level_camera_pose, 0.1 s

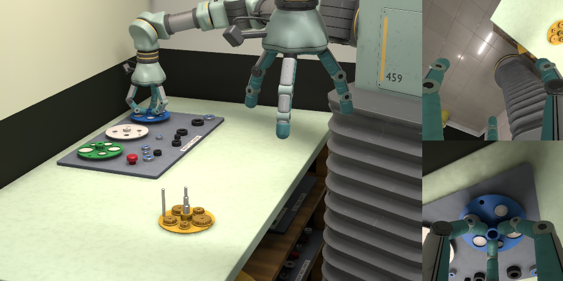R -178 603 1876, 0 100 0, 95 0 31, 18, tips 0 -17 132, 15 8 132, -15 8 132. L 115 308 963, 0 100 0, -70 0 72, 142, tips 0 82 147, 71 -41 147, -71 -41 147. Base. Camera 1430, 0 34 94, 100 1 0
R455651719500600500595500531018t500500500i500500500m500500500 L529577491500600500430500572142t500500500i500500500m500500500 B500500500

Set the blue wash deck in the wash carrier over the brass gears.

R457646712500600500595500531004t500506496i491495494m509495494
